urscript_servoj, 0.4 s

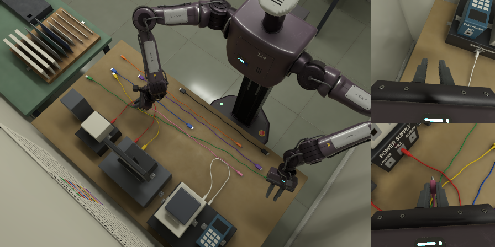R joints 102 44 -145 104 -55 -40 19, 491 -391 80, 40 -49 -77, -77 -64 1, 11. L joints 40 96 -54 129 -44 -33 -52, 471 392 223, 63 16 -76, 26 -97 1, 23. Torso joints 846. Base. Camera 807 233 1475, -27 -24 -93, -64 77 -1
servoj([1.7804, 0.7677, -2.5393, 1.8124, -0.9581, -0.6898, 0.3385]) # right
rq_move(230) # right
servoj([0.6985, 1.6815, -0.9462, 2.2476, -0.7764, -0.5781, -0.9122]) # left
rq_move(202) # left
set_torso([0.846])
set_base([0.000, 0.000, 0.0000])

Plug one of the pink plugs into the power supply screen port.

servoj([1.8006, 1.1665, -2.5573, 1.8011, -0.3788, -0.6556, -0.6765]) # right
rq_move(255) # right
servoj([0.6984, 1.6791, -0.9471, 2.2450, -0.7766, -0.5791, -0.9136]) # left
set_base([0.000, 0.000, 0.0003])
